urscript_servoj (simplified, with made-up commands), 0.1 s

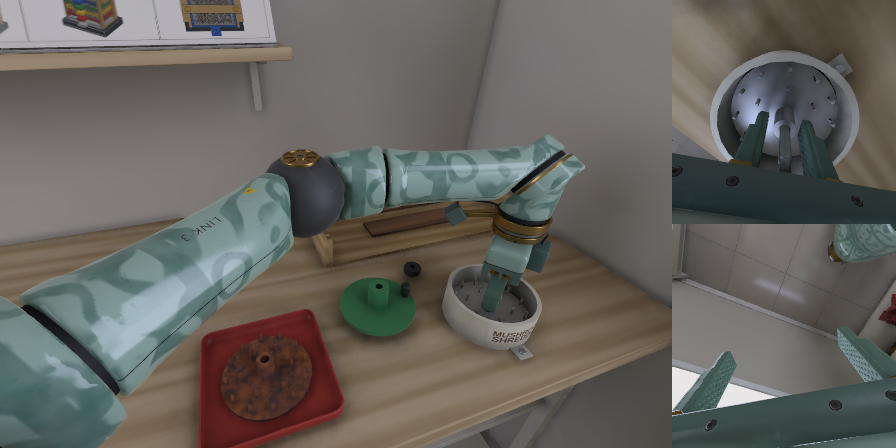R joints 125 15 64 106 18 127 6, 207 -580 1108, 0 0 -100, 0 100 0, 110. L joints 105 10 -92 59 -122 109 105, 622 71 926, 0 -1 -100, 100 4 0, 33. Torso joints 241. Base. Head 37 33. Camera 181 53 1295, 67 50 -54, 60 -80 0
right: servoj([2.1841, 0.2556, 1.1130, 1.8558, 0.3088, 2.2113, 0.1070])
right: rq_move(0)
left: servoj([1.8329, 0.1777, -1.6077, 1.0229, -2.1261, 1.9043, 1.8385])
left: rq_move(179)
set_torso([0.241])
set_base([0.000, 0.000, 0.0000])
set_head([0.6393, 0.5723])

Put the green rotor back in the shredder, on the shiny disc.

left: servoj([1.8875, 0.1746, -1.6111, 1.0148, -2.1085, 1.9531, 1.8092])
set_base([0.000, 0.000, 0.0002])
